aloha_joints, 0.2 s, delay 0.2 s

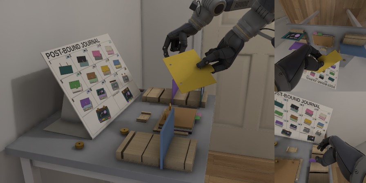R joints 42 87 -94 85 59 -54 77, 630 -162 190, 9 33 -94, 96 -30 -1, 25, tips 15 27 124, 24 67 125, 6 67 125, -10 40 66, -22 39 60. L joints 8 104 -111 104 56 -76 -29, 508 40 213, 85 45 -28, 0 53 85, 0, tips 15 -40 124, 24 -53 125, 7 -52 125, -10 -43 56, -22 -42 50. Torso joints 598. Base. Camera 445 814 414, 30 -89 -34, -95 -31 -3
[0.143, 1.823, -1.944, 1.818, 0.970, -1.322, -0.500, 0.00, 0.015, -0.040, 0.124, 0.024, -0.053, 0.125, 0.007, -0.052, 0.125, -0.010, -0.043, 0.056, -0.022, -0.042, 0.050, 0.741, 1.520, -1.644, 1.483, 1.034, -0.935, 1.346, 0.26, 0.015, 0.027, 0.124, 0.024, 0.067, 0.125, 0.006, 0.067, 0.125, -0.010, 0.040, 0.066, -0.022, 0.039, 0.060, 0.598, 0.000, 0.000, 0.000]

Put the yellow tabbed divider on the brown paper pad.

[0.023, 1.755, -2.107, 1.777, 0.872, -1.257, -0.754, 0.00, 0.016, -0.053, 0.119, 0.022, -0.046, 0.122, 0.006, -0.046, 0.121, -0.010, -0.043, 0.056, -0.022, -0.042, 0.050, 0.742, 1.521, -1.644, 1.483, 1.035, -0.935, 1.345, 0.26, 0.015, 0.027, 0.124, 0.024, 0.067, 0.125, 0.006, 0.068, 0.125, -0.010, 0.040, 0.066, -0.021, 0.039, 0.059, 0.598, 0.000, 0.000, 0.000]
